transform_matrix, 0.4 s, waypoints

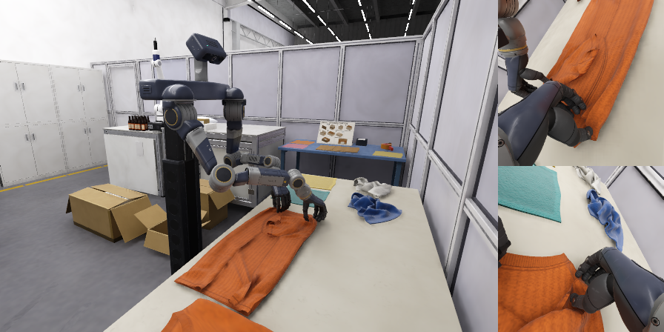R 561 71 818, 1 1 -100, 57 82 2, 30, tips 13 20 124, 21 64 126, 4 65 125, -12 65 121, -28 73 110. L 383 100 817, 2 -1 -100, -70 71 -2, 32, tips 15 -21 125, 21 -68 125, 4 -67 125, -12 -64 122, -28 -71 110. Base. Camera 806 -1037 1346, -44 86 -25, 89 46 1
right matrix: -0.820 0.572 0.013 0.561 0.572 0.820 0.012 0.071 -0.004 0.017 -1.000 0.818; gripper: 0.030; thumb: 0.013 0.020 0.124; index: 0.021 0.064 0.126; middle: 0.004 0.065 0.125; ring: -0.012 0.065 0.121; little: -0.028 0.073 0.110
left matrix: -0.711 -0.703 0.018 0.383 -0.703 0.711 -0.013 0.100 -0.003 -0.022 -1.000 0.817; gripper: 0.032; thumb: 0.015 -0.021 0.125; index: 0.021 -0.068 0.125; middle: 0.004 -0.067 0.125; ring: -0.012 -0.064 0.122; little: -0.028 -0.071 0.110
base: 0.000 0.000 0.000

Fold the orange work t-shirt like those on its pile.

right matrix: -0.820 0.573 0.010 0.556 0.573 0.820 0.014 0.070 0.000 0.017 -1.000 0.812; gripper: 0.014; thumb: 0.015 0.028 0.124; index: 0.021 0.054 0.126; middle: 0.004 0.057 0.125; ring: -0.012 0.057 0.122; little: -0.028 0.065 0.110
left matrix: -0.710 -0.704 0.015 0.387 -0.704 0.710 -0.010 0.102 -0.003 -0.017 -1.000 0.812; gripper: 0.016; thumb: 0.015 -0.030 0.125; index: 0.021 -0.060 0.126; middle: 0.004 -0.059 0.125; ring: -0.012 -0.054 0.122; little: -0.028 -0.061 0.110
